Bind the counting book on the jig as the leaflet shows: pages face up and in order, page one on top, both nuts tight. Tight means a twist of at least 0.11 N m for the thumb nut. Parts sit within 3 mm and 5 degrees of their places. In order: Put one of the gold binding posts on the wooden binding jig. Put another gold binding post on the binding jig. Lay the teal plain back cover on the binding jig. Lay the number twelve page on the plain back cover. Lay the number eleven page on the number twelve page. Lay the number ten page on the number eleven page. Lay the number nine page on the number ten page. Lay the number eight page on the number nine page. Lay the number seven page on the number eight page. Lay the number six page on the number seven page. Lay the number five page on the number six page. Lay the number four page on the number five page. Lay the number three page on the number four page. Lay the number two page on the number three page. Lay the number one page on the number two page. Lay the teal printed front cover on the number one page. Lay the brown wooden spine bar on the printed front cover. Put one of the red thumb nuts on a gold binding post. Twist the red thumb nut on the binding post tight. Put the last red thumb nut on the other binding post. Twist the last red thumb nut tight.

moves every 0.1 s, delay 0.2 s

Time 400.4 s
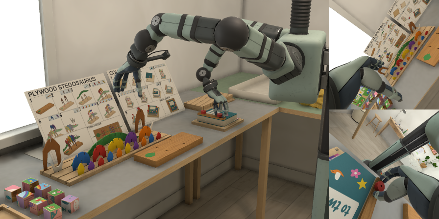C517 R565655737501600500567499426033t512516605i520562605m505562606r492534555e572554724 L472591598500600500567500426081t513510603i518411604m503411605r489410602e544538542

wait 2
R501499500t500501500m500499500
Rt500504500i499497500m500495500
R501499500500501500500t500505500i499495500m500494500
R501500500t500505500m500494500
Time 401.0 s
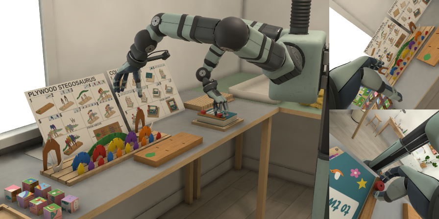C517 R564655737500600500567499426033t512517605i520561605m505562606r492534555e572554725 L472591598500600500567500426081t513510603i518411604m503411605r489410602e544538542

R501500500500502501500t500502500i500496500m500494500
R501500500500503501500t500499500i500496500m500494500
R501499500500505500500i500496500m500494499
R501499500500510500500i500495500m500500499
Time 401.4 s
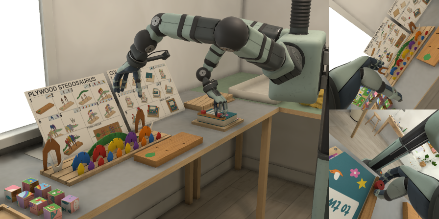C517 R564655737500600500565500424023t513520605i520556605m505554606r492534555e572554725 L471591598500600500567500426081t513510603i518411604m503411605r489410602e544538542

R501500500500518500500i500495500
R501500501501534500500t501508499i500499500m500496499
R500499501501549500500t501512497i499497498m500493498r500500498
R500498501500556500500
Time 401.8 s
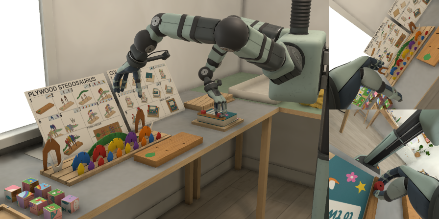C517 R564655737500600500553500415022t512518605i520553606m505553605r492534555e575553729 L471591598500600500567500426081t513510603i518411604m503411605r489410602e544538542

R500498501500557500500t501511497i499496498r500500497
R500498501500556500500t501511497i499495498m499492497
R500498501500557500500t501513497i499494498r500500498
R500498501500556500500t501514496i499493498m499491496r500500498
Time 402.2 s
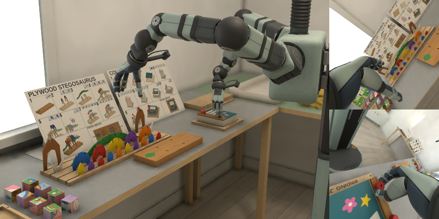C517 R564655737500600500465500406019t513521604i520553605m506553606r492534553e589547742 L472591598500600500567500426081t513510603i518411604m503411605r489410602e544538542

R500498501501556500500r500500498
R500498501501556499500r500500498
R501498501501556499500r500500498
R501498501501549500500
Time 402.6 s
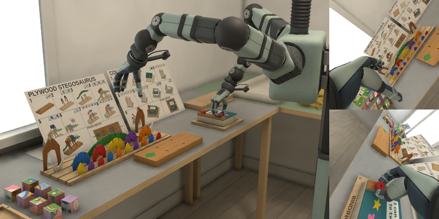C517 R564655738500600500406500465019t512521604i520553605m505552605r492534550e601542748 L472591598500600500567500426081t513510603i518411604m503411605r489410602e544538542

R501498501501541500500
R502499500501537500500r500501499e480496485
R502499500500533500500
R502498499500529500500
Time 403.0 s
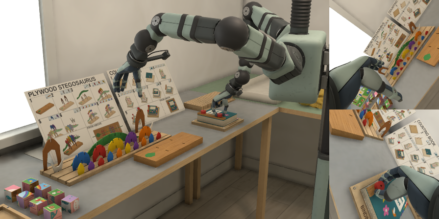C517 R564655738501600500404501527019t512521604i520553605m505552605r492534549e599540746 L472591598500600500567500426081t513510603i518411604m503411605r489410602e544538542

R502499499500528500500
R502499500500528500500t502514497r500501499
R502499500500531499500
R502499500500534499500
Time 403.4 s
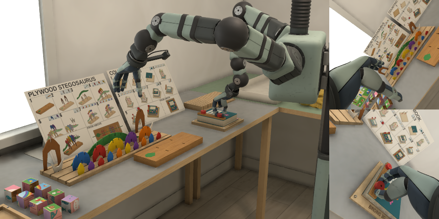C517 R564655738500600500429500571019t512521604i520553605m505552605r492535548e587539735 L471591598500600500567500426081t513510603i518411604m503411605r489410602e544538542

R502500499501536499500
R503500500501542499500
R503500500500551499500e490509489
R503500500500557499500
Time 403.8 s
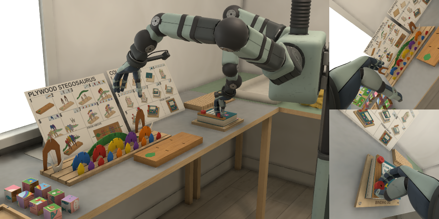C517 R564655738500600500473500596019t513521605i520553605m505552605r492536547e574542721 L471591598500600500567500426081t513510603i518411604m503411605r489410602e544538542

R503500500500558499500
R503500499500558499500
R502500499500557500500
R502500499500557500500t500511497i499495499m500492497
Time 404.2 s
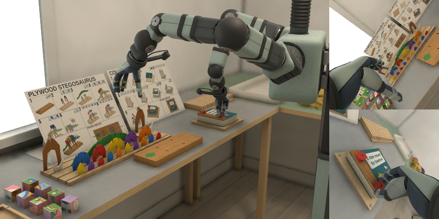C517 R565655738500600500554500584019t513521605i520553605m505552605r492536547e571546719 L471591598500600500567500426081t513510603i518411604m503411605r489410602e544538542

R502500499500557499500t500510497m500493497
R502500500500549499500t500509498
R502499500500536500500i499496499
R502499500500522500500t500510498
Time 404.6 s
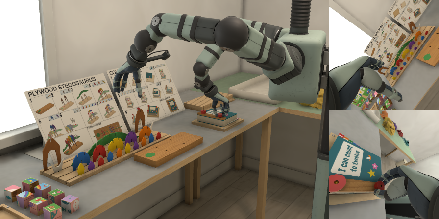C517 R565655737500600500599500514019t513521604i520553605m505552605r492536547e573553726 L471591598500600500567500426081t513510603i518411604m503411605r489410602e544538542

R502500500500509500500
hold
hold
hold
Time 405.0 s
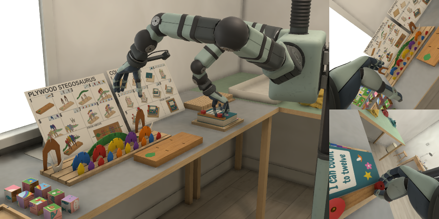C517 R565655737500600500599500486019t512520605i520553605m505552605r492536547e576557732 L472591598500600500567500426081t513510603i518411604m503411605r489410602e544538542

hold
hold
R502499500
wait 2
R502499500500499500500t501508498i499497499m500496498
R502499500500497500500t500502500i500499500m500499500
R502499500500490500500t500499500i500501500m500501500
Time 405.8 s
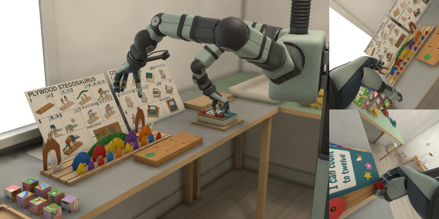C517 R565655737500600500599500487019t512520605i520553605m505552605r492536547e576557732 L471591598500600500567500426081t513510603i518411604m503411605r489410602e544538542

R502498500500480500500
R502498500500465500500i500501500m500501500
R501498500499452500500t499500500i500502500m500501500
R501499500499447500500t499497500i500504500m500504500
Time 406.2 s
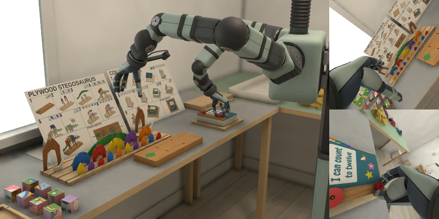C517 R565655737500600500600500510023t513518605i520553605m505553605r492536547e575555729 L472591598500600500567500426081t513510603i518411604m503411605r489410602e544538542

R501499500499445501500t500495500i500507500m500509500r500499503e496485484
R501499501500446501500t500497500i500506500r500499504
R500499502500446501500t501500500i500504500r500499505
R500500501499446501500t501502500r500499505
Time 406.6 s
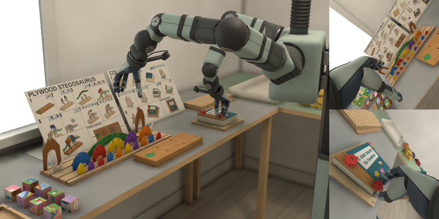C517 R565654737501600500561500579032t512515605i520559605m505559605r492535549e572548721 L471591598500600500567500426081t513510603i518411604m503411605r489410602e544538542

R500500500499446501500i500501500r500499504
R499499501500451501500t500501500
R499499501500457501500
R500499501499462501500e518492524
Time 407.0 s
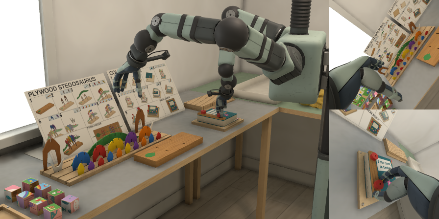C517 R565654737501600500494500600033t513516605i520562605m505562605r492534554e572543718 L472591598500600500567500426081t513510603i518411604m503411605r489410602e544538542

R500499501499467501500
R500499501500471501500
R500500501500472501500
R500499501500472501500
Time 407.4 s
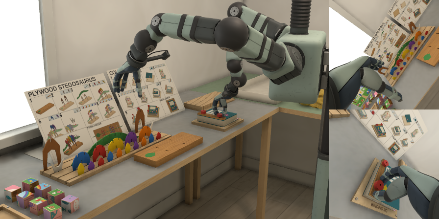C517 R564654738501600500436501577033t513516605i520562605m505562605r492534555e580539728 L471591598500600500567500426081t513510603i518411604m503411605r489410602e544538542

R500499500500471500500
R499499500500470500500
R498499500500470501500
R499499500499463501500
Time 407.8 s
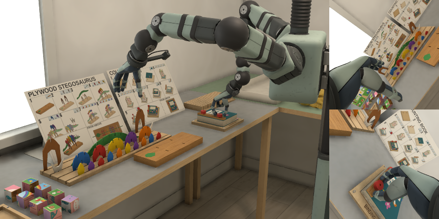C517 R565654738501600500410501544033t513516605i520562605m505562605r492534555e595538742 L472591598500600500567500426081t513510603i518411604m503411605r489410602e544538542

R500499500499453501500
R500499499500447501500
R501500499500445501500
R501500498499445500500
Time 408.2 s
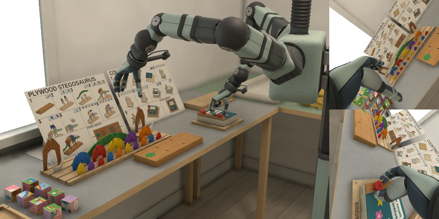C517 R564654738500600500401500483033t513516605i520562605m505562605r492534555e603540748 L472591598500600500567500426081t513510603i518411604m503411605r489410602e544538542

R501500498499445500500
R502500498500445500500
R503500498500445500500
R503500498499446500500
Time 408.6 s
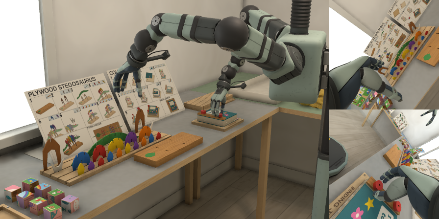C517 R564654738500600500447500415033t513516605i520562605m505562605r492534555e596544746 L472591598500600500567500426081t513510603i518411604m503411605r489410602e544538542

R503501498499446500500
R503501498500446500500
R503501499500446500500
R502501499499460500500
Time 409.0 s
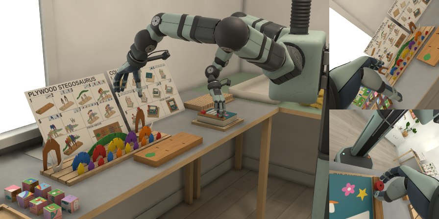C517 R564654738500600500527500404033t513516605i520562605m505562605r492534555e582550737 L472591598500600500567500426081t513510603i518411604m503411605r489410602e544538542

R501500499499482500500
hold
hold
hold
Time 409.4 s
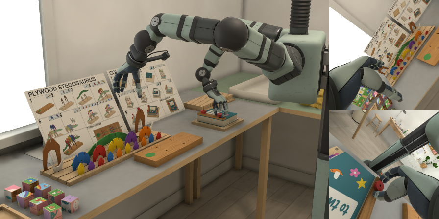C517 R564655737500600500568499427033t513516605i520562605m505562605r492534555e572554724 L471591598500600500567500426081t513510603i518411604m503411605r489410602e544538542

R501500500
Rt500503500i500498500m500498500
Rt500506500i500495500m500495500
R501500500500501500500t500506500m500495500
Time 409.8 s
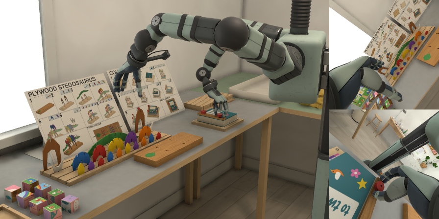C517 R564655737500600500568500426033t513516605i520562605m505562605r492534555e572554724 L472591598500600500567500426081t513510603i518411604m503411605r489410602e544538542

R502500500500502500500t500505500i500495500m500495500
R502500500500502500500t500500499i500495500m500495500
R501499500500503500500i500495500m500495500
R501499500500505500500i500495500m500494500
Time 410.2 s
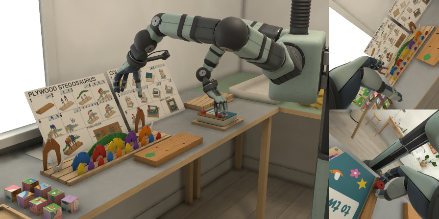C517 R564655737500600500566500425023t513521605i520556605m505556605r492534555e572554725 L472591598500600500567500426081t513510603i518411604m503411605r489410602e544538542

R501499500500511500500t500505499i500499499m500499499
R501500500500520500500t501511498i499498499m500498498r500500499
R501500501501536500500t501517496i499496498m500496497r500500497
R500499501501549500500i499494498m500494497
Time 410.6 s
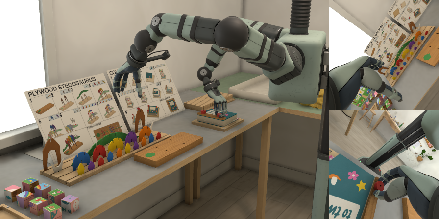C517 R564655737501600500556499417021t512519604i520553605m505553606r492534555e574554727 L471591598500600500567500426081t513510603i518411604m503411605r489410602e544538542

R500498500500555500500t502514497i499493498r500500498
R500498500500557500500t503513497r500500498
R500498501500557500500r500500498
R500498501501557500500r500500498
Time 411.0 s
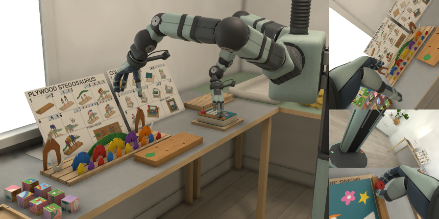C517 R564655738501600500485500401019t511522604i520554605m505554605r492534552e586549740 L472591598500600500567500426081t513510603i518411604m503411605r489410602e544538542

R500498501501556500500
R500498501501556500500r500501498
R500498501501556500500
R501498501501555500500
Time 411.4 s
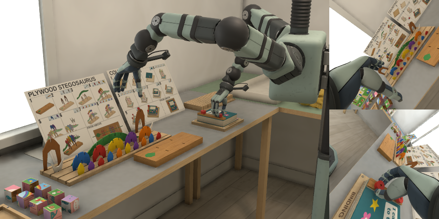C517 R564655738501600500415500448019t512522604i520554605m505553605r492534550e599543747 L472591598500600500567500426081t513510603i518411604m503411605r489410602e544538542

R501498501501547500500r500501499
R501498500501540500500
R501498500500536500500e479495485
R502498500500532500500r499501499
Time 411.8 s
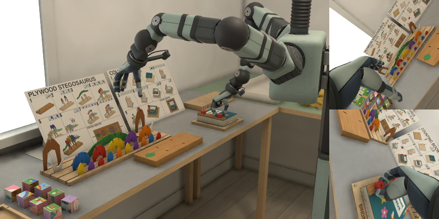C517 R564655738501600500402501522019t512522604i520554605m505553605r492535548e601540747 L472591598500600500567500426081t513510603i518411604m503411605r489410602e544538542

R502499500500529500500
R502499499500527500500
R502499499500527500500
R502499500500530499500
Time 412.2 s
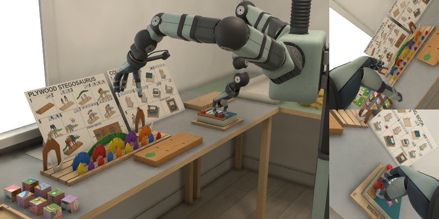C517 R564655738500600499423501564019t512522604i520554605m505553605r491536547e590539739 L472591598500600500567500426081t513510603i518411604m503411605r489410602e544538542

R502499500501534499500
R503499500501536499500
R503500500500540499500
R503500501500549499500e491508489
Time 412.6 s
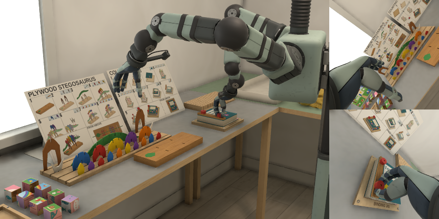C517 R564655738500600500459500591019t512522604i520554605m505554605r491536547e576541724 L471591598500600500567500426081t513510603i518411604m503411605r489410602e544538542

R503500501500556499500
R503500500500558499500
R503500500500558499500
R503500500500557499500
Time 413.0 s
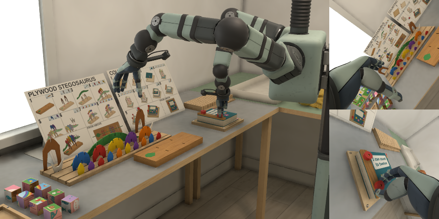C517 R565655738500600500532500595019t512522604i520554605m505553605r491536547e572545719 L472591598500600500567500426081t513510603i518411604m503411605r489410602e544538542

R503500500500557499500
R503499500500557499500t503513496m500494498
R503499500500550500500
R502500500500538500500
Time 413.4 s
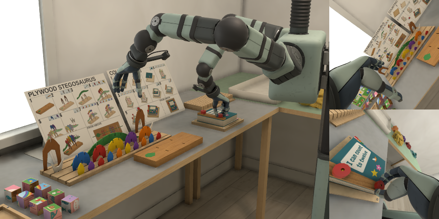C517 R565655737500600500593500536019t512522604i520554605m505553605r491536547e572551724 L471591598500600500567500426081t513510603i518411604m503411605r489410602e544538542

R502499500500523499500
R502499500500510500500
R502500500500502500500
hold
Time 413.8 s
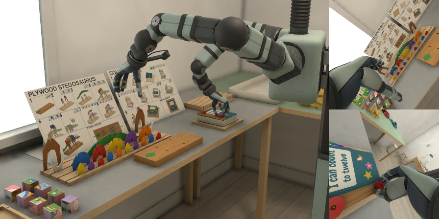C517 R565655737500600500599500487019t513522604i520553605m505553605r491536547e576557731 L472591598500600500567500426081t513510603i518411604m503411605r489410602e544538542

R502499500
Rt501507499i499496499m500497499
R502499500500498500500t499500500i500499500m500500501
R501499500500493500500t500499500i500501500m500501500
R501499500500486500500i500501500
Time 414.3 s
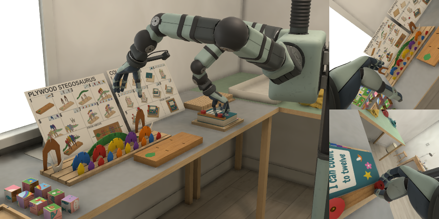C517 R565655737500600500599500487019t513521604i520554605m505553605r491536547e576557732 L471591598500600500567500426081t513510603i518411604m503411605r489410602e544538542

R502498500500474501500t500500499i500502500m500501500
R502498500499461501500m500502500
R501498500499453500500t500496500i500505500m500505500
R501499501500451500500t500495500i500506500m500507500r500499504
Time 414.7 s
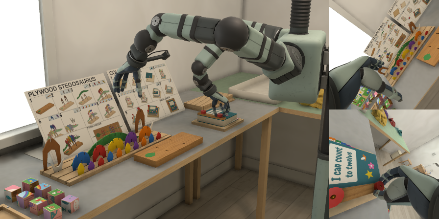C517 R565655737500600500600500510023t513519604i520555605m505554605r491536547e574554728 L471591598500600500567500426081t513510603i518411604m503411605r489410602e544538542

R501500501500451501500i500505500r501498505e496487485
R501500500500450501500t500500501r501498506
R500499501500451501500r500499504
R500499501499451501500t500502500m500501500r500500503
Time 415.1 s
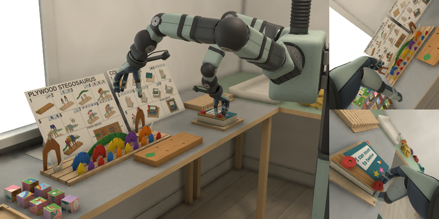C517 R565654737500600500567500574034t513515604i520561605m505561605r491535550e572548721 L471591598500600500567500426081t513510603i518411604m503411605r489410602e544538542

R500499501499451501500r500500502
R500499501500451501500e508494512
R500500501500454501500
R500500501500460501500e515492520
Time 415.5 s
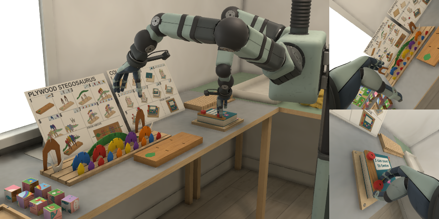C517 R565654737500600500498500600033t513516604i520562605m505562605r492534555e572542718 L472591598500600500567500426081t513510603i518411604m503411605r489410602e544538542

R500500501499464501500e514489513
R500500500499467501500e514489512
R500499500500470501500
R499500500500472501500
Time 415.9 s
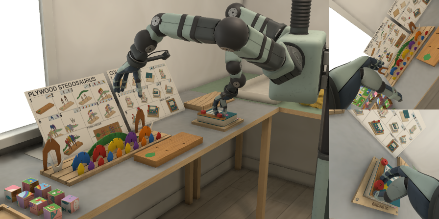C517 R565655738501600500440501580033t513516604i520562605m505562605r492534555e578539725 L472591598500600500567500426081t513510603i518411604m503411605r489410602e544538542

R500500501500474501500
R500499501500483501500
hold
hold
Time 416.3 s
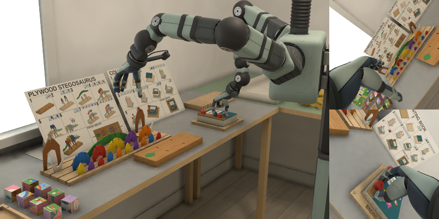C517 R564655738500600500412500548033t513516604i520562605m505562605r492534555e588538736 L472591598500600500567500426081t513510603i518411604m503411605r489410602e544538542

hold
hold
hold
Rt500503500i500496500m500496500
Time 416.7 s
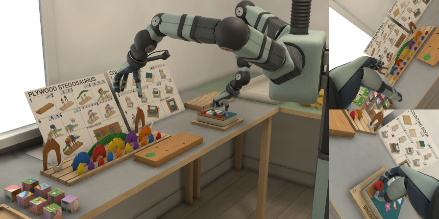C517 R564655738500600500410500543033t513516604i520562605m505562605r492534555e590538738 L471591598500600500567500426081t513510603i518411604m503411605r489410602e544538542

R501500500500501500500t500504500i500495500m500495500
Rt500504500i500495500m500495500
R501500500500501500500t500504500i500495500m500495500
Rt500503500i500495500m500495500
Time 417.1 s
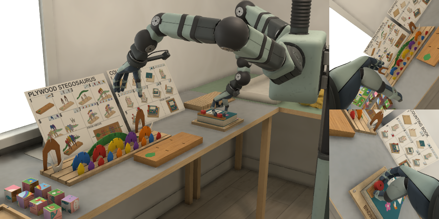C517 R564655738500600500410500543030t513518604i520560605m505560605r492534555e589538738 L472591598500600500567500426081t513510603i518411604m503411605r489410602e544538542

R502499500500502500500t500499500i500495500m500495500
R502499500500503500500t500505499i499497499m500497499
R501500500500504500500t501518495i498492497m499493496r500500498
R502500500500507500500t503529489i498488495m499488494
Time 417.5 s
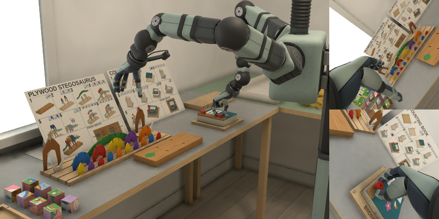C517 R564655738500600500411500546022t513520604i520554606m505555606r492534555e589538737 L472591598500600500567500426081t513510603i518411604m503411605r489410602e544538542

R502500500500510500500t504530488i498486495m499487494r500500497
R502500500500513500500i498485494m500485493
R502500500500514500500r500500498
R502500500500514499500r500500498
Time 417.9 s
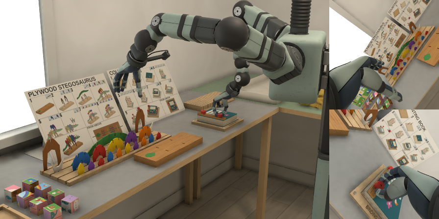C517 R564655738500600500415500553018t513523604i520554605m505554605r492534553e586538734 L472591598500600500567500426081t513510603i518411604m503411605r489410602e544538542

R502500500500515499500r500500498
R502500500500515500500
R502500500500515500500r500500498
R502500500500515500500
